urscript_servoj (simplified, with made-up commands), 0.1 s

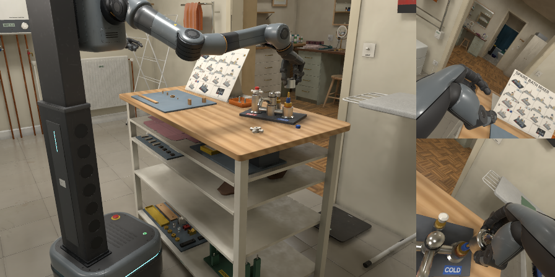R joints 6 61 10 76 56 -61 3, 529 -668 1023, -2 0 -100, 95 -32 -2, 37, tips 17 19 123, 26 72 125, 6 71 124, -14 42 56. L joints 0 71 -2 96 130 -37 12, 588 358 1109, 19 -91 -38, -98 -21 0, 19, tips 17 -22 124, 26 -71 125, 6 -44 75, -13 -40 67. Torso joints 780. Base. Camera -808 -1313 1288, 73 60 -34, 63 -78 -1
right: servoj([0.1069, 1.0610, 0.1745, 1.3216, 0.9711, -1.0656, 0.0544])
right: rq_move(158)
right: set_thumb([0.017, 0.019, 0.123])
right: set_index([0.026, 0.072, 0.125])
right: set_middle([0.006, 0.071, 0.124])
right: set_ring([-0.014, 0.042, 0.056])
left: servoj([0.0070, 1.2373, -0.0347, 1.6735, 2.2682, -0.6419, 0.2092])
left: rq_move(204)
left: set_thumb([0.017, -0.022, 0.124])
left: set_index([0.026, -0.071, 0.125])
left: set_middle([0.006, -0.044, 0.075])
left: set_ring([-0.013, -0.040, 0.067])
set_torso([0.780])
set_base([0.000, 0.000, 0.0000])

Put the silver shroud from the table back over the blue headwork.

right: servoj([0.1466, 1.0449, 0.1374, 1.2877, 0.9541, -1.0499, 0.0572])
right: rq_move(197)
right: set_thumb([0.018, 0.030, 0.121])
right: set_index([0.025, 0.066, 0.124])
right: set_middle([0.006, 0.066, 0.123])
right: set_ring([-0.013, 0.042, 0.056])
left: servoj([0.0022, 1.2390, -0.0311, 1.6780, 2.2699, -0.6405, 0.2090])
left: set_thumb([0.017, -0.021, 0.123])
left: set_index([0.026, -0.072, 0.125])
left: set_ring([-0.013, -0.040, 0.066])
